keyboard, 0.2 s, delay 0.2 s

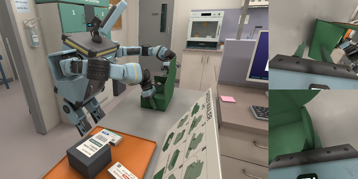R 123 484 849, 37 92 -17, -40 -1 -92, 9. L 225 411 1132, -25 78 -57, -31 -62 -72, 50. Base. Camera 506, 0 40 92, 100 1 0

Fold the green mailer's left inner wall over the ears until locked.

R> x9 L> a10 f1 s22 i6 l3
